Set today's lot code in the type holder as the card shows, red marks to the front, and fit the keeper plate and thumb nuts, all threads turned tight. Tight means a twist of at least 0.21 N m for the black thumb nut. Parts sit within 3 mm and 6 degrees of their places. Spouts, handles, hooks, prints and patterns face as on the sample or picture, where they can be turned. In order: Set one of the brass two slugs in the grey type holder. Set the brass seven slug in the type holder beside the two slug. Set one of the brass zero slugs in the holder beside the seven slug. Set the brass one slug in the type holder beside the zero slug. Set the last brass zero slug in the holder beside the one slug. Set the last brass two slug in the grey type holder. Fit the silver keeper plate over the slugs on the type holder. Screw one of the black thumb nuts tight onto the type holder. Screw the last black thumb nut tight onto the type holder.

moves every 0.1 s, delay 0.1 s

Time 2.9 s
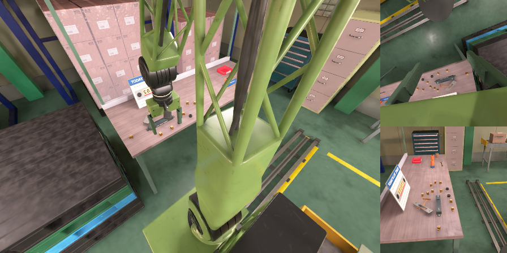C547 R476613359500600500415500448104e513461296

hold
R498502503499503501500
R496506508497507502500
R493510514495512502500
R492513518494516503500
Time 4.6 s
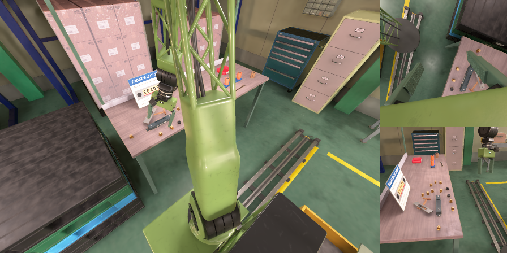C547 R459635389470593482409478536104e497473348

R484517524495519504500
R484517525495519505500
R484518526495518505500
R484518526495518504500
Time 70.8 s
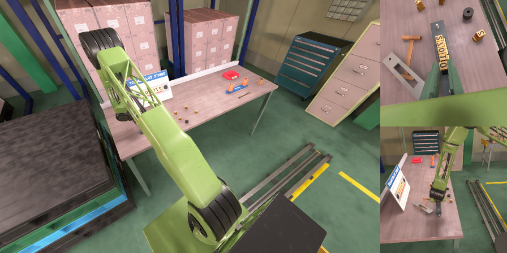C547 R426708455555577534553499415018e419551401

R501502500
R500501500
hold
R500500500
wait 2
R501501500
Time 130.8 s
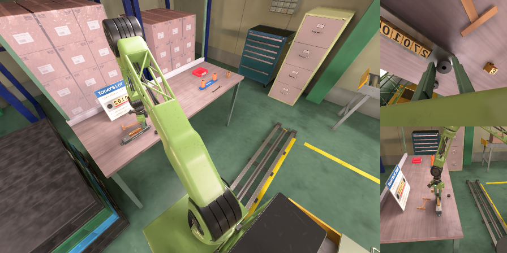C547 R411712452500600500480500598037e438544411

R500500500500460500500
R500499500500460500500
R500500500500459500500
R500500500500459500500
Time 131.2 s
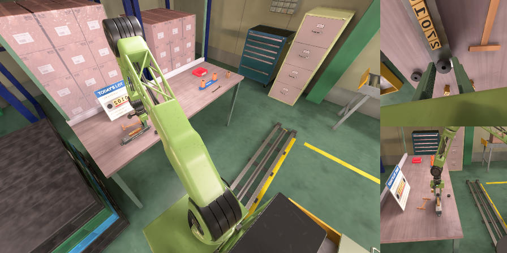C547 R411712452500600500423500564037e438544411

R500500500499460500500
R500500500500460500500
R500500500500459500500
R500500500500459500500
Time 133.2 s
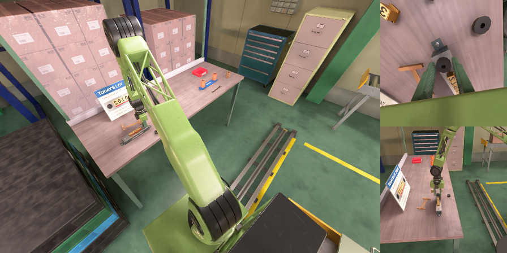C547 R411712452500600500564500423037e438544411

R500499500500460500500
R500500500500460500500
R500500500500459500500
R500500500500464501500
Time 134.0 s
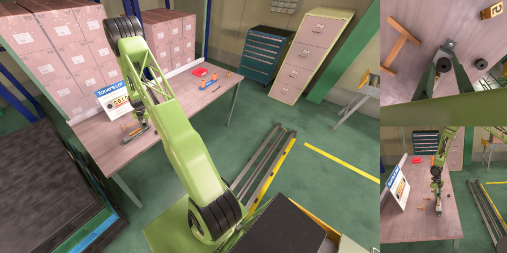C547 R411711452500600500600500499037e438544411

hold
hold
hold
hold
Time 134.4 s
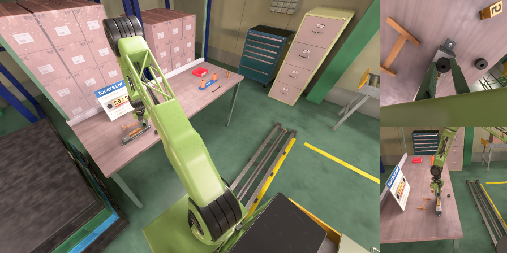C547 R411712452500600500600500498028e438544411

hold
R499500500500500500490
hold
hold
hold
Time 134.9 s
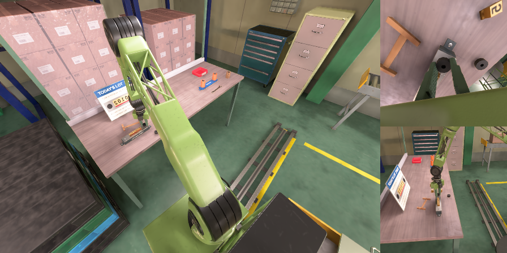C547 R411712452500600500600500498028e438544411

hold
R499500500500516500500
R499500500500533500500
R499500500500540500500
R499500500500541500500
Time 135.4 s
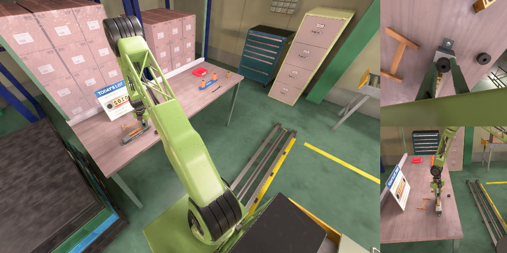C547 R411712452500600500595500468028e438544411

R499500500500541500500
R499500500500541499500
R500500500500541499500
R500500500500542500500
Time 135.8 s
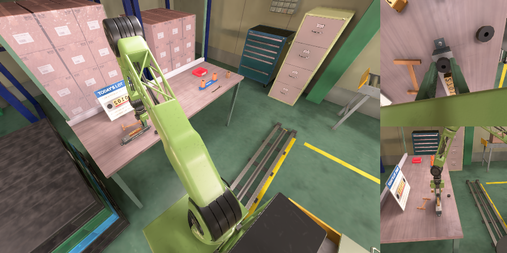C547 R411712452500600500566500425028e438544411

R500500499500541500500
R500501499500540500500
R500501499500541500500
R500501499499541500500
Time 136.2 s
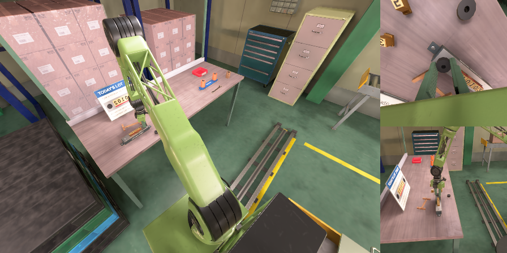C547 R411712452500600501504501400028e438544411

R500501499499541500500
R500501499500541500500
R500501499499540500500
R500501499499540500500
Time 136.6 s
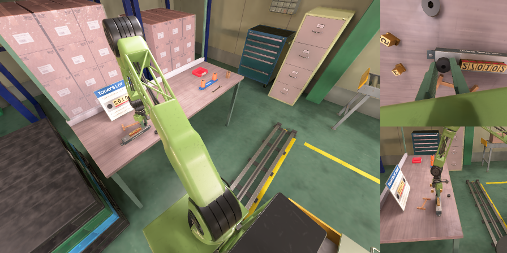C547 R411712452500600501453501412028e438544411

R500501499499541500500
R500501499499541500500
R499501499499541500500
R499502499499542500500
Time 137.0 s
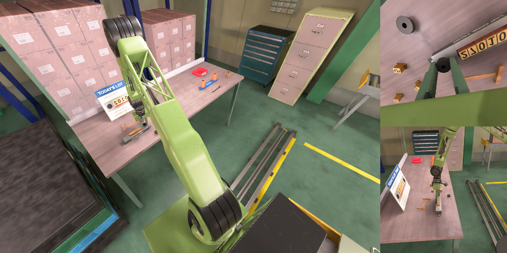C547 R411712452500600501411500454028e438544411

R499502499500542500500
R499502499500542500500
R499502499500542501500
R499502499500543501500
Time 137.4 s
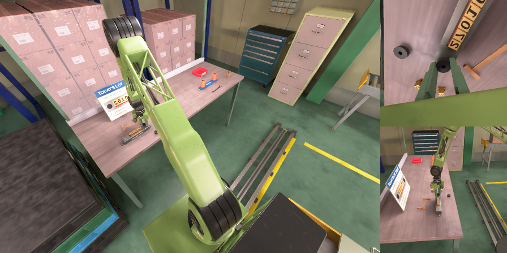C547 R411712452501600500401500514028e438544411

R499502499500543500500
R499502499500536501500
R499502499500519501500
R499502499500506500500
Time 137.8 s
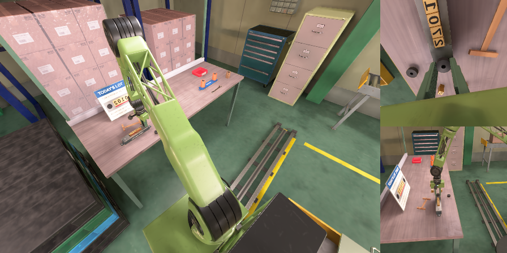C547 R411712452500600500426500567028e438544411

hold
hold
hold
R499502499500517501500
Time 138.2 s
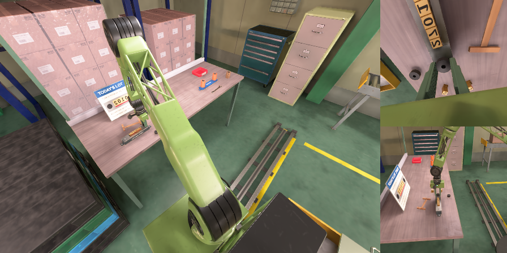C547 R411712452501600500430500571028e438544411

R499502499500534501500
R499502499500540500500
R498502499500541500500
R498502499500542501500
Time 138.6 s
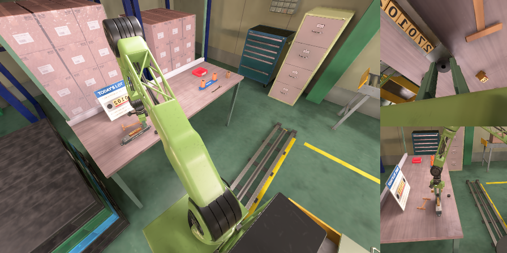C547 R411712452500600500477500597028e438544411

R499502499500542500500
R499502499500542500500
R499502499500540500500
R499502499500526500500
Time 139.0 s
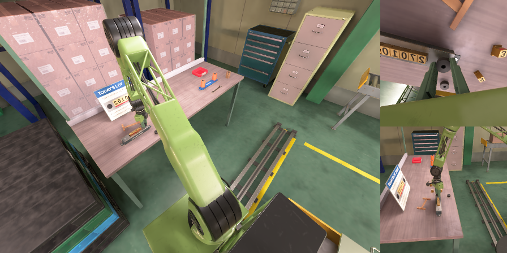C547 R411712452500600500531500595028e438544411

hold
hold
R499502499500500500500
R499502499500502500500
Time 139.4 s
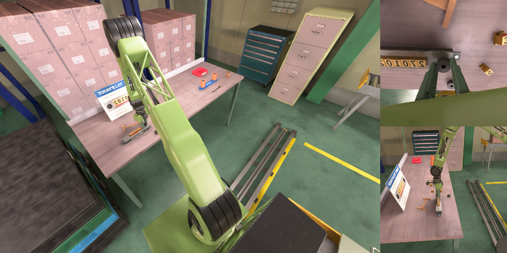C547 R411712452500600500545500589028e438544411

R499502499500515500500
R499502500500530500500
R499502500500528500500
R499502500500514500500
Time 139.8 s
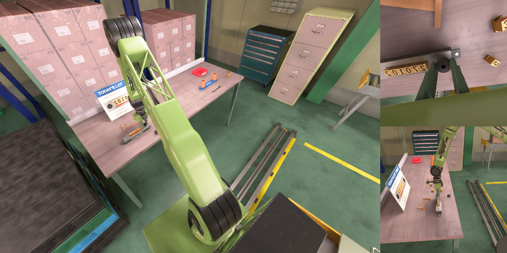C547 R411712452500600500568500573028e438544411

hold
hold
R499502500500500500510
R499502500500500500509
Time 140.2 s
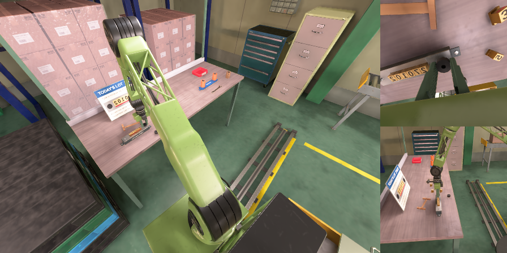C547 R411712452500600500573500568028e438544411

hold
hold
R500499500501496500500
R500500500500482500500
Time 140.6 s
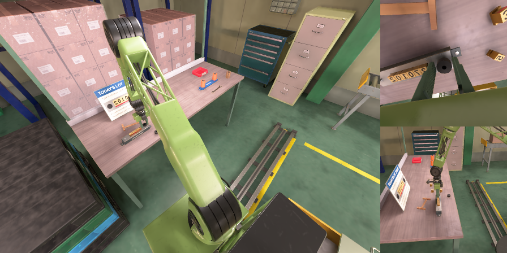C547 R411712452500600500571500570037e438544411

R500500499500467500500
R500500500500460500500
R500499500500459500500
R500500500500460500500
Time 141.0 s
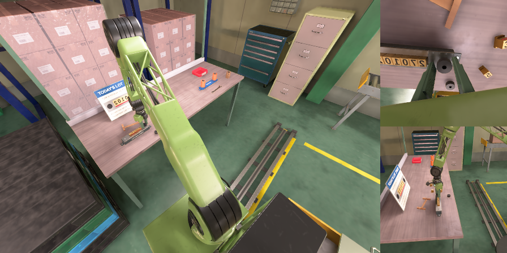C547 R411712452500600500533500595037e438544411

R500500500500460500500
R500500500500460500500
R500500500500459500500
R500500500500458500500
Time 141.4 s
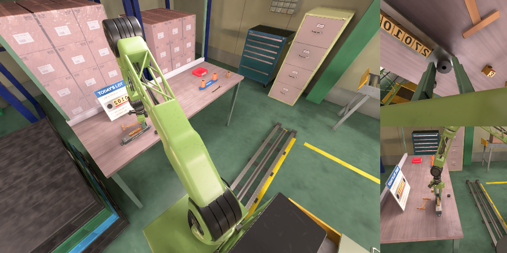C547 R411712452500600500474500596037e438544411

R500500500500458500500
R500500500500459500500
R500500500500459500500
R500500500500459500500
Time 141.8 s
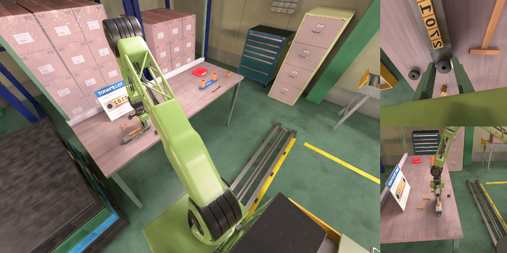C547 R411712452500600500422500563037e438544411

R500500500500460500500
R500500500500460500500
R500499500500460500500
R500499500500459500500
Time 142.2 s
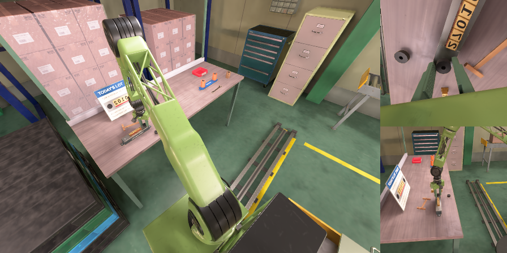C547 R411712452500600500400500508037e438544411

R500500500500459500500
R500501500500460500500
R500500500500460500500
R500499500500459500500
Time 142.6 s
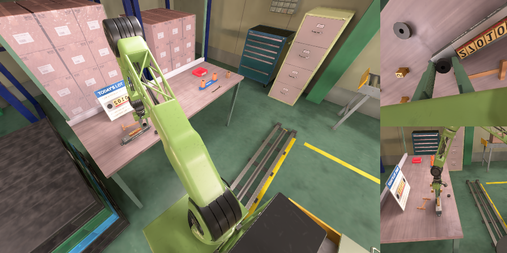C547 R411712452500600500413500450037e438544411

R500500500500459499500
R500500500500460499500
R500500500500460500500
R500499500500460500500
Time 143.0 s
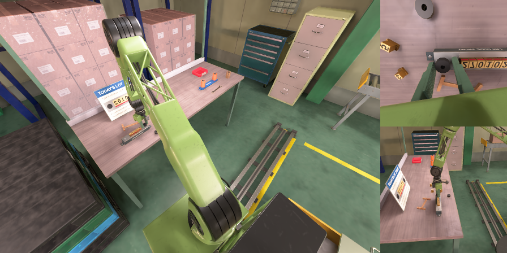C547 R411712452500600500457500410037e438544411

R500500500500464500500
R499500500500479500500
hold
R500500500
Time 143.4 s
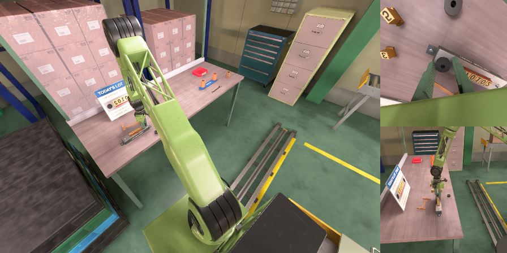C547 R411712452500600500497500400037e438544411

R500500500500500500484
hold
hold
hold
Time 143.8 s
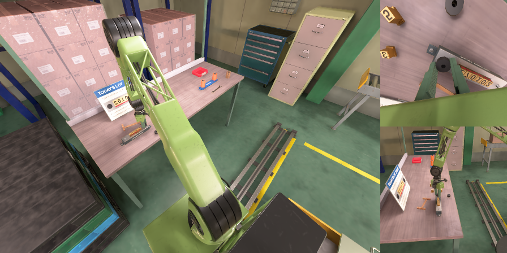C547 R411712452500600500497500400028e438544411

hold
hold
R501500499500501500490
hold
hold
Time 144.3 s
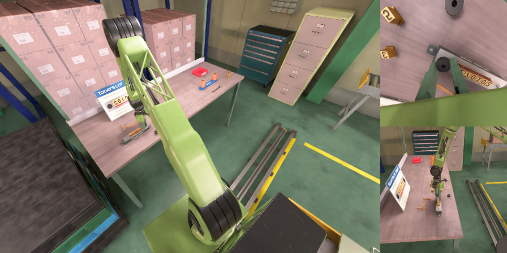C547 R411712452500600500497500400028e438544411

hold
hold
R500500499500517500500
R501500499500534500500
R501501499500541500500
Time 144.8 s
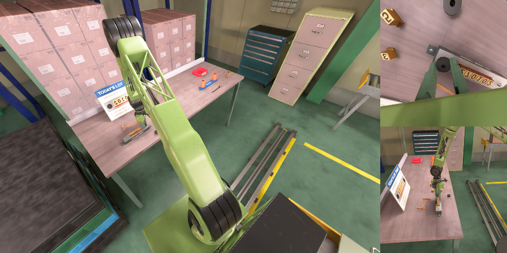C547 R411712452500600500480500402028e438544411

R501501499500542500500
R500501499500542500500
R500502498500542500500
R500502498500543500500
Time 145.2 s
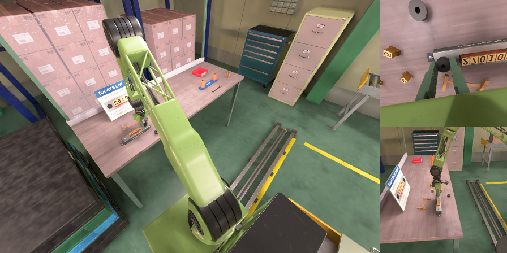C547 R411712452500600500433500425028e438544411

R500502498500542500500
R500502498500528500500
R500502498500513500500
hold
